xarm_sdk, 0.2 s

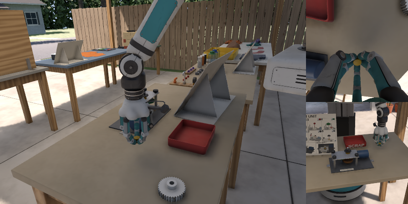R 491 352 62, 0 0 -100, 47 88 0, 16, tips 0 -15 146, 15 -5 147, 10 13 147, -9 13 146, -14 -5 146. Camera 44 775 438, 61 -70 -37, -76 -65 -3
arm.set_servo_cartesian([491.4, 352.4, 61.8, -179.9, 0.3, 151.6])
arm.set_gripper_position(84)
arm.move_thumb(0.0, -15.3, 146.0)
arm.move_index(15.2, -4.6, 146.8)
arm.move_middle(10.0, 13.5, 146.5)
arm.move_ring(-8.9, 12.6, 146.4)
arm.move_little(-14.3, -4.5, 146.2)

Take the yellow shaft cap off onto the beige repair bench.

arm.set_servo_cartesian([467.4, 382.7, 44.1, -180.0, 0.2, 150.9])
arm.set_gripper_position(6)
arm.move_thumb(0.0, -2.4, 138.7)
arm.move_index(-4.4, 1.8, 134.4)
arm.move_middle(-1.8, -2.9, 135.3)
arm.move_ring(1.5, -3.4, 135.2)
arm.move_little(2.9, 3.3, 135.1)
